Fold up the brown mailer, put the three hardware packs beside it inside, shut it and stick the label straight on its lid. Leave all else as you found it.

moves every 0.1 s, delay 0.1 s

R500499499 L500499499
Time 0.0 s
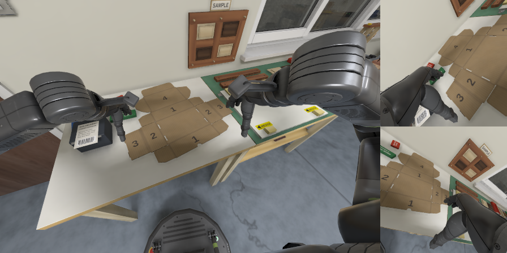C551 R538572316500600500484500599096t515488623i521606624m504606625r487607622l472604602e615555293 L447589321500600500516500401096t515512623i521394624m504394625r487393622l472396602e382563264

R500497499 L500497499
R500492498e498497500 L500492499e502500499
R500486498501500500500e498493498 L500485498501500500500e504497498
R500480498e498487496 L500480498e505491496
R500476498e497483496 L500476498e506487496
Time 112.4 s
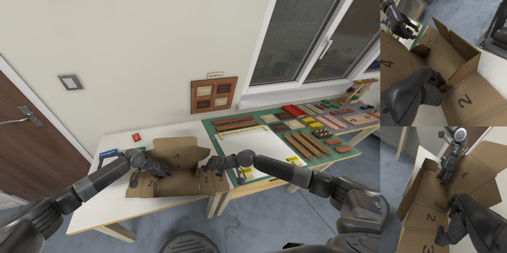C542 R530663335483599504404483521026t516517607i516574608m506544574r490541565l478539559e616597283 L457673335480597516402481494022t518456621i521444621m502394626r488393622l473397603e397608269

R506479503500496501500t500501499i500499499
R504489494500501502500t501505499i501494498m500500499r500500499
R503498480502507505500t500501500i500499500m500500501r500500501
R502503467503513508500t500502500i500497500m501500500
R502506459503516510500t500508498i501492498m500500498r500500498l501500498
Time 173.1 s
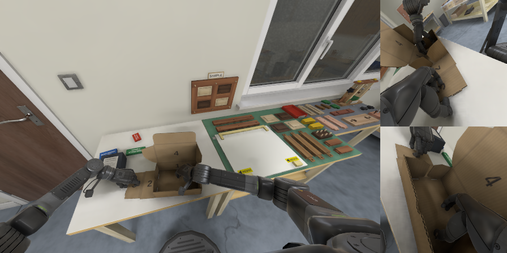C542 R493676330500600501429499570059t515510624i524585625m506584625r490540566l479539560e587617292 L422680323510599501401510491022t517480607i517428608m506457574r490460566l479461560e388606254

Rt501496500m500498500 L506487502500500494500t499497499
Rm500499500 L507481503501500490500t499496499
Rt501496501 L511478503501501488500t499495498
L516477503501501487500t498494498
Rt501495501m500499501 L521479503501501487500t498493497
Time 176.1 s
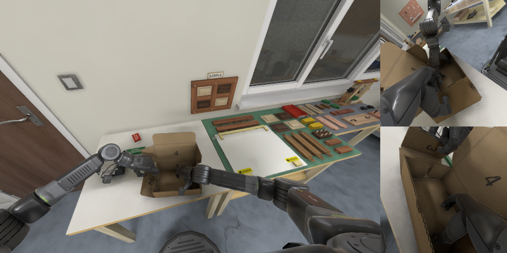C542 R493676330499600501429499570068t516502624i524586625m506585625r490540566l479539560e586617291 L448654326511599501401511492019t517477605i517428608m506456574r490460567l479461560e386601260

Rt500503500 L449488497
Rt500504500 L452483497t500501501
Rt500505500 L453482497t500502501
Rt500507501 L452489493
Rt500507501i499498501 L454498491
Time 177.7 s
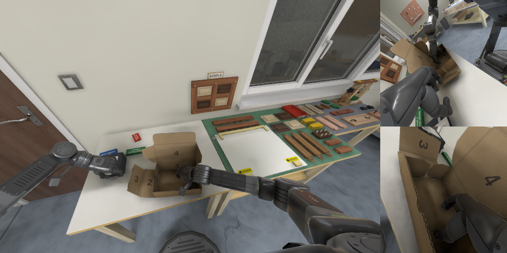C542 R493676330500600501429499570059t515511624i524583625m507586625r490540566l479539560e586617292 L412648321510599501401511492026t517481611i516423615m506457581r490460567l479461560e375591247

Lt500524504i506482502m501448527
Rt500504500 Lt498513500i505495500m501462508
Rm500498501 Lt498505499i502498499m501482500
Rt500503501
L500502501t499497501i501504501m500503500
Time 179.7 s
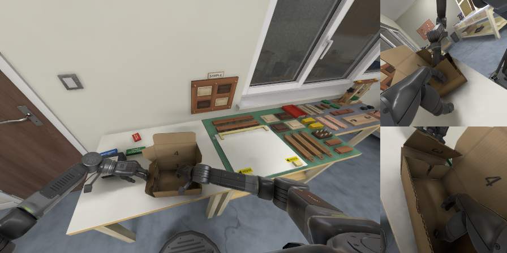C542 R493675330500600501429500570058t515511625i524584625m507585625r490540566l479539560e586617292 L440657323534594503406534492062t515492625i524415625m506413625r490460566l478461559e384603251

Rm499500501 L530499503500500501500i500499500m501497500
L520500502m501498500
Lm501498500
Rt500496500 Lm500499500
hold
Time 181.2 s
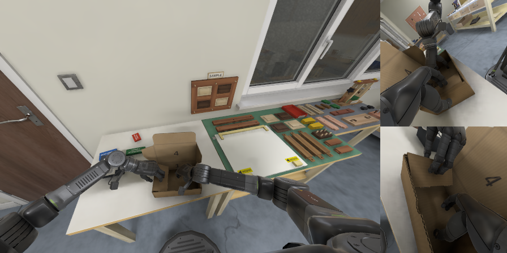C542 R493675330500600500429500570059t515510625i524584625m507584625r490540566l479539560e586617292 L458662324518598501402518492036t515479625i524430625m507427625r490460566l478461559e389605259

Rt501494500m500502501 L502508501500500509500t500493499i500503500r500500497l501500498
Rt501494500 L501506501500500506500t500502501i500496501m500500501r500500501l501500501
Rt501493500 Lt500504501i500493501
Lt500505501i500492502l500500502
Rm500503501 Lt500502500i500494501
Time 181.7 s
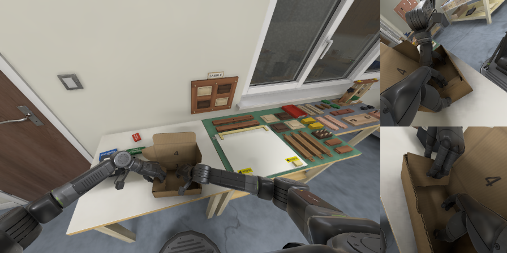C542 R493675330500600501429499570059t515510625i524584625m506584625r490540566l479539560e586617292 L458664324507600501401508492032t515477625i523430625m507429625r490460566l479461559e390604262

hold
Rt501492500 L500501501499500501500t500495500i500504500
L501503501499500503500t500493500i500507500
L502505501500500504500
L501505500500500503500t500493498i500505499m500503499
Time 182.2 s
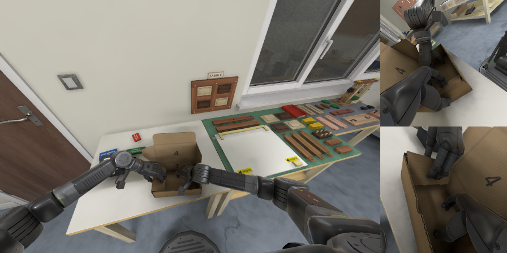C542 R493675330500600501429500570059t515510624i524584625m506584625r490540566l479539560e586617292 L458665325505600500400505492031t515475625i524429626m507429625r490460566l479461560e390604262

Rt501491500m500504501 L500504500t502479494i499511497m499510497r500500498l500500498
L499504500499500502500t503467487i498518494m499516494r500500497
L499503500500500503500t504465484i497520493m499516493l501500497
L500501500500500504500t504468485i498519493m500515494r500500497l501499497
L500500500500500503500t504470486m500516493r500500497
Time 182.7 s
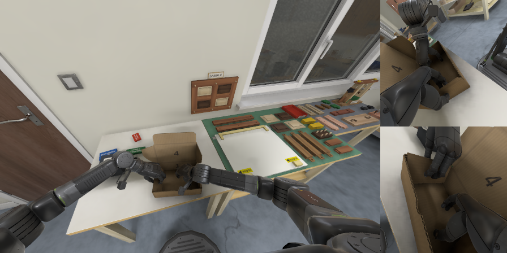C542 R493675330500600500429500570059t515510625i524584625m506584625r490540566l479539560e586617292 L457667324500600500400500491015t515465622i523435625m506435624r490460563l479461557e391604263

Rt501490499 L500499500499500503500t504472487i498519493l500500498
Rm500505501 L499500500499500504500r500500497l500500498
L498500500500500504500l500500498
Rm499505502 L497500499500500504500
Rt501491500 Lr500499498l500499498
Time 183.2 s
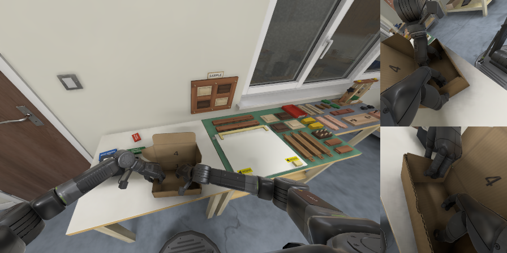C542 R493676330500600501429499570060t515510624i524585625m507584625r490540566l479539560e586617292 L456667324495600500401495491014t516464622i524435625m507434624r491460559l479460554e391603264

Rm499505502
hold
Rt501492500 Lt504474488r499499498l500499499
hold
L498500499500501497500t502486495i498510497m499509497r500499500
Rm499506502 L500501499500501490500t499500500i500501500m500501500r501501501l500501501
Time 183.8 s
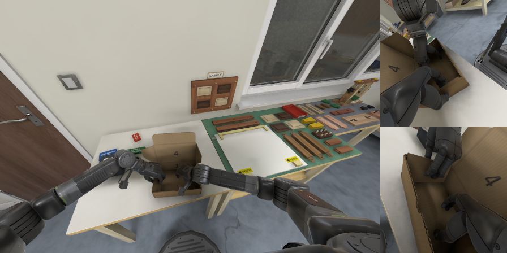C542 R493676330499600501428499570059t515510624i524585625m506584625r490540566l479539560e586617291 L456667324494600500401494491014t516464622i524435625m507434624r490458556l478458551e390603264

L501503499500500484500t500501500i500499500m500499500
Rt501493500 L502504500501500482500t500501500i500499500m500498500
L502507500501500486500t501500500i500498500m500497500
Rt502493500 L503510500500500492500t501501500i500498500m500497500
Rm501506501 L505513500t500511501i500492500m500492500r499500503l500500502
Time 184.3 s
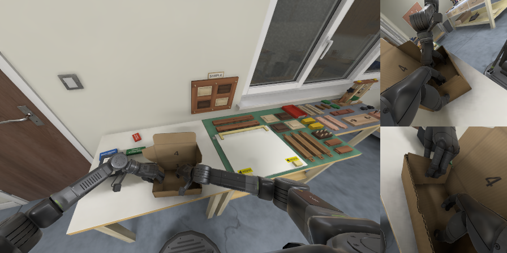C542 R493676331500600501429499570059t514510624i524585625m506584625r490540566l479539560e587617292 L457667325518598502402518491021t515467622i524432625m507432624r491459558l478459552e391607260

L506515500t500514502i500491500m500491501r499500504e504504501
Rt502495501m501506502 L505517499t500514502i500491500m500495501r499501506l501501505
L503518499i500497500m499500501r500501512
Rt501497501 L502519498t500501500i500501500m499503500r500501513l500500503
Rt501498500m500503501 L501520498t500498500i500504500r500500515l500500502
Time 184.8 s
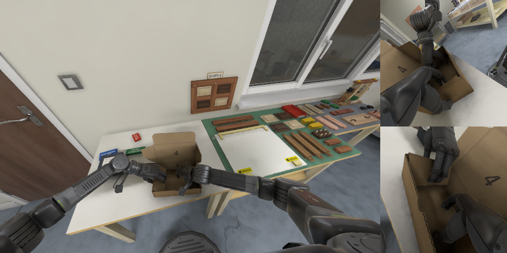C542 R493675331500600501429499570064t516506624i524585625m506587625r490540566l479539560e586617293 L459668326519598504402520492045t515483624i524422625m507425625r490459555l478460557e391608260

Rt501500500 L500520498t500497500r499500515
Rm500502501 Lr499500516l501501502
Rt501501500 L498519497496500500500t500498500r499499515l501500501
Rm500501502 L498518498r500499515l501500501
Rt501502501 Lt500498500r500499514
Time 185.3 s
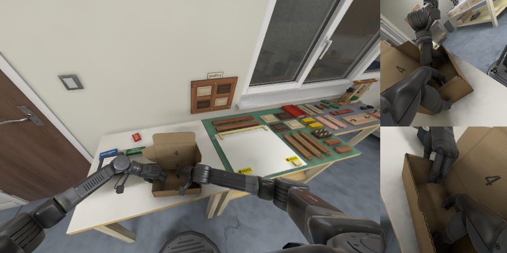C542 R493676331500600501429499570065t516506624i524585625m506587625r490540566l479539560e586617293 L459669326519598506402519492040t515481624i524426625m506426625r490459559l478461559e391608261

Rt500503501m500501502 L500515498t500499500i500503500m500503500r500501512
Rt500504501m501500502 L500507498495500503500t500501500i500505500m500505500r500501508
L500499498495500506500r500501506
Rt500505500 L501495498495501508500i500505500m500505500
Rt500507500 L501493499496501508500i500505500m500505500
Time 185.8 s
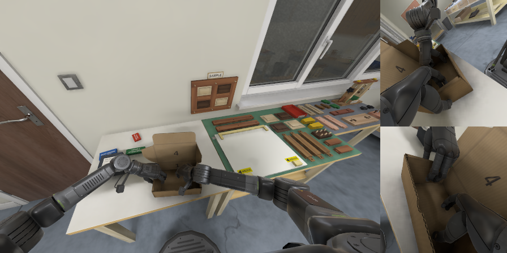C542 R493675330499600501429499570065t516504624i524584625m507585625r490540566l479539560e586617292 L459668325513599504401513491036t515481624i524431625m506431625r490460564l479461560e391607260

Rt500508500 L500495499497500509500i500505500m500505500
Rt499509500m500501501 L499497501498500509500i500505500m500499500
Rt499509500 L498500501499500508500i500506500
Rt499510500m500500501 L498500501500500506500t500491499i499504499m500504498r500500499l500500499
Rm500499501 L497501501500500504500r500500498l500500498
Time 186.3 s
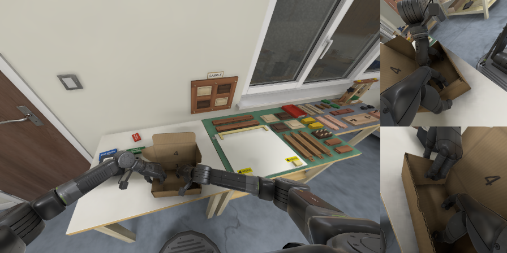C542 R493675330500600501429499570065t516506624i524584625m507587625r490540566l479539560e586617292 L458667324498600500400498491032t515481624i524435626m506433625r490460566l479461560e390603264

Rt499510500 L497500501499500503500t500491499i499504498m500506499
Rt499511500m500498501 L497500501i499505499m500504500r500499498
Rm500497502 L497499501t500497500m500504500
Rt498512500 Lt500497500i500505499m500505499l501500499
Rt498513500 Lt500496499i500506498m500506498
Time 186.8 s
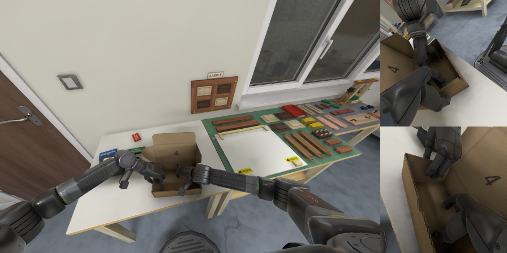C542 R493675330500600501429499570064t516506624i524584625m506587625r490540566l479539560e586617292 L457667324495600499401495491019t515471623i523438625m506438625r490459563l478461558e390603265

Rm500497501 Lt501495499i499507499m500507498r500500499
Rm500497501 Lt501494499i499507499m500507498l500500499
Lt501494499r500500499
Rt500507500m500497501 Lt500493498i499507498m500507498r500500499
Rm500497501 Lt500491498i499507498m499507498l500500499
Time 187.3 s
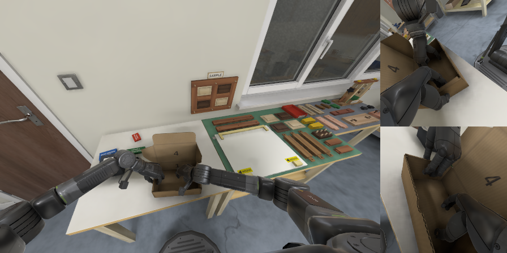C542 R493675330500600501429499570057t514513624i524584625m506586626r490540566l479539560e586617292 L456667324495600499401495491008t516466623i523443625m506443625r490459562l479461556e391603265

Rt501504500m500497501 Lt501491498i499507498m499507498r500500499
Rt501503500m500497501 Lt501490497i499507498m499507497l500499499
Rt501502500 L501498501t501488496i499508497m500508496r500499499
Rt501501500 Lt501486495i499509497m500509496
Rt501500501m500497501 Lt501485495i498509497r500499499l501500499
Rt501499501 Lt501483494i498510496m499510495
Rt502499501 Lt502482493i497511496m499511495r500500499
Rt502498500 Lt502480493i498512496l500500499
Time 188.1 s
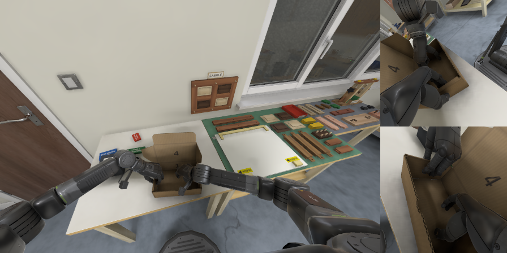C542 R493675330500600501429499570056t514513624i524584625m506585626r490540566l479539560e586617292 L457667324495600499401495491004t515465623i524446625m507445625r490458560l479460555e391603265

Rt502497500m500498500 Lt502479492m498512495
L500499501500500497500i497512495m498512494r499500498
Rt502496500 L499501501501500491500t501480492r499499498l500499498
Rt502496501 L498502501501500486500t501485495i497509497m500509496r500499498
Rt502495501 L498503501501500484500t501488496i499507497m500507496r500499498l500499498
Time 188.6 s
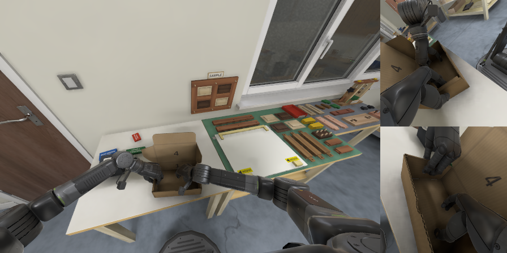C542 R493675330500600501429499570057t514512624i524584625m506584625r490540566l479539560e586617292 L457667324503600500400503491004t516465623i523446625m506446625r490458558l478459553e390603263

L497506501501500486500t500491497i499506498m499506497r500499498
Rt503494501m500499501 L497509500501500489500t500493498i499505498m499505497
Rt503493501 L498513499501500493500t500495499
Rt503492500 L498516499t500496499i499505498
L498518499t500497500m500506498
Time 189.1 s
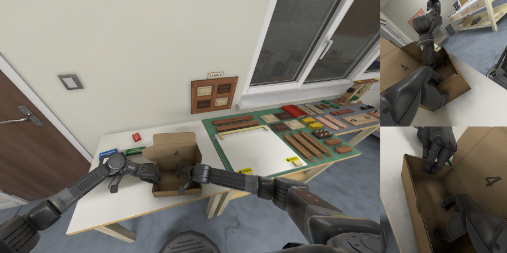C542 R493675331500600501429500570056t514513625i524584625m506585625r490540566l479539560e586617293 L456667325523597503403523492004t516463622i524445626m506445626r490457556l478458551e390607258

Rt503490500 L497520499t500498500m500506498
Rt504489500 L497521498t500499501m500506498r500500501
Li499506498r500501501l501500501e503503500
Rt504488500
Rt504487500 Lr500501501
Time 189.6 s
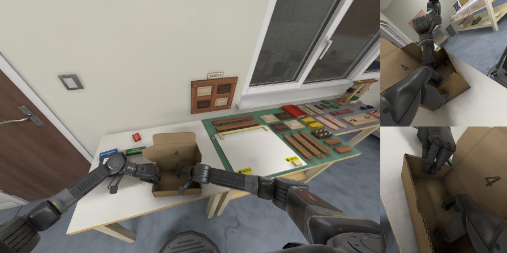C542 R493676331500600501429499570056t515513624i524584625m507585626r490540566l479539560e586617293 L455668325524597504403524492004t516462622i525443626m507443626r490457557l478458552e390608259

Rt504487500m499499500 Lt499501501l500501501
Rt504486500
Li499505499m499505498
L498519498t500500501i500502499m500502499l500499500
L498518498t500501500i500499500m500499500
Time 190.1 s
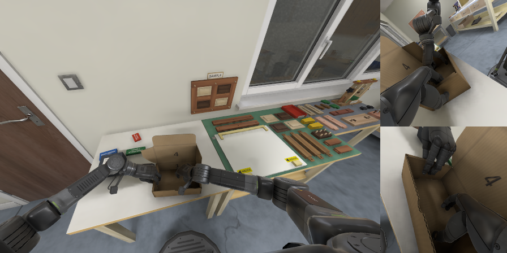C542 R493676331500600501429499570066t517504625i524584625m506586625r490540566l479539560e585617293 L455668325524597504403524492004t516462622i525443626m507443626r490458558l478459553e390607259

Rt501497499 L498515498i500499500m500499500
Rt500499500 L499512498t500503500i499498500m500498500
Rt499502500i500501500m501498501 L499508498t500503501i500498500m500498500
Rt499504500 L499504498t500508501i500493499m500493499r500501501l501501501
Rt498505500 L499498498t499516502i499487499m500487499r500500503l500500502
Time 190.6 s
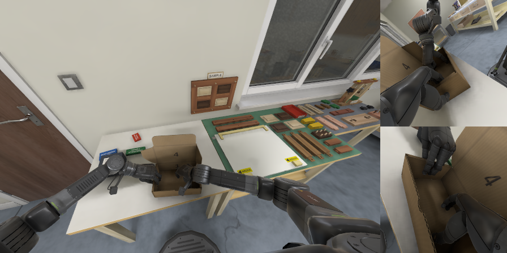C542 R493676331499600501429499570069t518501624i524584625m506585625r490540566l479539560e586617292 L455668325523597504403523492010t516465622i525440626m507440627r490458558l478458553e389607258

Rt498507500m501497501 L500492499t499521502i499483499m500483499r500502507l501502503
Rt497508501i500501501 L501479501498499503500t499522502i499482500m499482500l500501503
Rt497510501 L500468503499498505500t499521501i500483500m499483500r500502504l500500503
Rt496511501 L493468504499496504500t500520500i500483500m499483500r500500502l500500502
Rt496513500 L483474506499495502500t500513500
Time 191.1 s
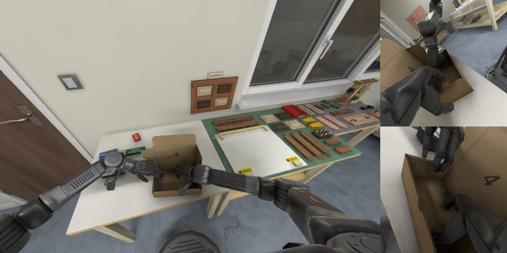C542 R493676330499600501429499570069t517501624i524585626m506586625r490540566l479539560e586617291 L455659324518598503402519490064t515494625i524415626m506415626r490460565l478460557e387603258

Rt496514500m500496501 L466482508499493501500t500505500l500500501
Rt496514499 L453488511500492500500t500499500l500500501e484484488
Rt497513499 L447491517500491500500t500497500
Rt497512499 L449490523500490500500
Rt498510500m500496501 L459490532499491500500
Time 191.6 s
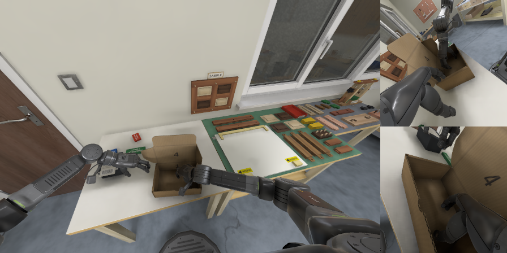C542 R493676330499600501429499570061t514508624i524585626m506585625r490540566l479539560e587617292 L437651329517598504404518478080t515501625i524406626m506406626r490460566l478460558e380596254

Ri500501499 L470492540499494500500
L485494548500500500500
Rt500504501 L498496549500505501500l501501501
Rt501503501 L514494535500505501500
Rt501502501 L524493514
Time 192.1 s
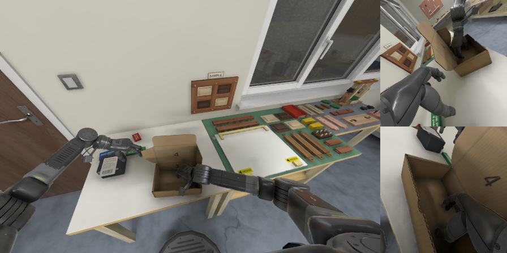C542 R493675330500600501429499570056t513513624i524585625m506584625r490540566l479539560e587617291 L424647350518598504405518474079t515500625i524406626m506406626r490460566l478461559e387595268

Rt502501501 L521494493500499501500e494498493
Rt502500500i500499500 L514495481501496501500e483498480
Rm500499500 L508496471501493500500
Rt502498500 L508498466500490500500
Rm500499501 L513497468500488500500
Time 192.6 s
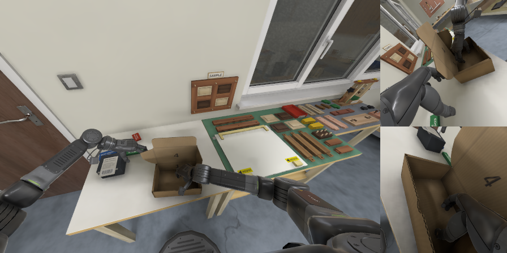C542 R493675330500600501429500570056t513513624i524585625m507584625r490540566l479539560e586617292 L432645344516599506407517468079t515500625i524406626m506406626r490460566l479461559e385594264

Rt503497500m500500501 L521497472500487500500
L528497476500486499500
Rt504496501 L533497481500486499500i501494499
Rt504496501 L536498490500487499500
Rt504495501m499501501 L537500499500489499500i501493499
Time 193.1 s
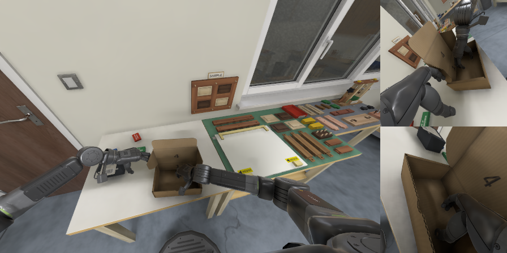C542 R493675330500600501429499570056t514512624i524585625m507583625r490540566l479539560e587617292 L443644331514599510417517446078t515500625i523409626m506406626r490460566l479461559e377592250

Rt504494501m499501501 L535501507500492499500i502494499
Rt505493501 L528503509499495500500i501499500
Rm499502502 L505502503500500501500i500502500m502495499
Rt506492501 L480502494500506501500m502494499
Rt506491500 L463502493500511501500
